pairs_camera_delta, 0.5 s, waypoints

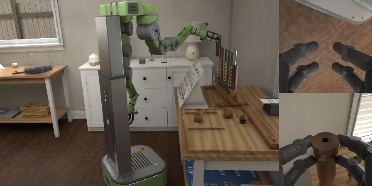R 617 -426 1946, 90 35 -25, -37 31 -88, 29, tips 18 -22 145, 18 23 146, -18 24 146, -18 -23 146. L -115 266 2221, -27 95 14, -68 -8 -73, 20, tips 18 18 146, 18 -18 146, -18 -18 146, -18 18 146. Base. Camera 1402, -5 -95 -31

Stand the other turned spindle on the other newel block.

R: position x=+5 y=+99 z=+33 rotation rx=+0.1 ry=+0.0 rz=+0.0 grip=-15 thumb thumb_x=+0 thumb_y=+27 thumb_z=-12 index index_x=-2 index_y=-38 index_z=-19 middle middle_x=-2 middle_y=-40 middle_z=-21 ring ring_x=-2 ring_y=+41 ring_z=-23 | L: position x=+0 y=+0 z=+0 rotation rx=+0.1 ry=+0.0 rz=+0.0 thumb thumb_x=+0 thumb_y=+0 thumb_z=+0 index index_x=+0 index_y=+0 index_z=+0 middle middle_x=+0 middle_y=+0 middle_z=+0 ring ring_x=+0 ring_y=+0 ring_z=+0 | base forward=+0 left=+0 turn_left=+0.0
